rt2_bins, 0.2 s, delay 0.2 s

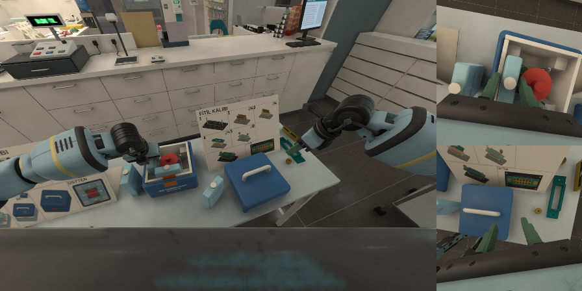R 454 -281 220, 28 24 -93, 65 -76 0, 50. L 466 282 130, 33 9 -94, 26 -97 0, 41. Base. Head 0 47. Camera 93 0 621, 68 0 -73, 0 -100 0

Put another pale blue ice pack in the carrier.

0 128 128 128 128 128 128 140 128 128 133 127 130 128 160 128 128 128 128 128
